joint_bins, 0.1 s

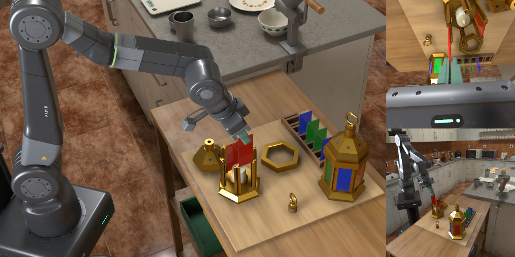R joints -29 21 89 8 45 -17, 535 214 1052, 31 28 -91, -66 75 0, 2. Torso joints 437. Base. Camera 811 -728 1976, -30 68 -67, 94 33 -8

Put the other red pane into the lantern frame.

128 128 128 128 127 128 0 128 128 128 128
